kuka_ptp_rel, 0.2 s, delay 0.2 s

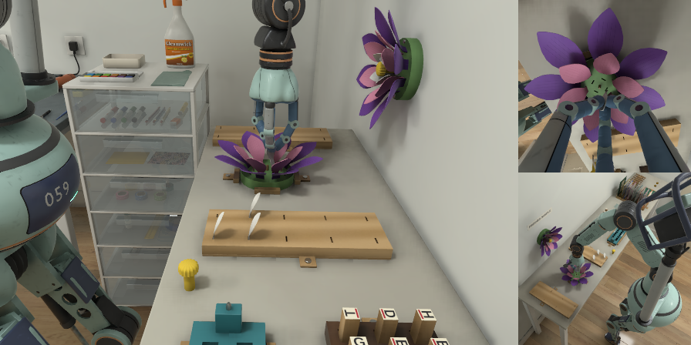R joints -22 32 110 -6 32 62, 423 171 82, 1 -1 -100, 81 -59 1, 1, tips 0 -9 147, 7 4 146, -6 4 147. Torso joints 290. Base. Camera 481 -534 365, -10 89 -44, 99 13 3

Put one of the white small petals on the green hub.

PTP_REL {A1 0.35, A2 0.54, A3 -0.33, A4 0.05, A5 -0.24, A6 -0.38}
GRIP(0.0)
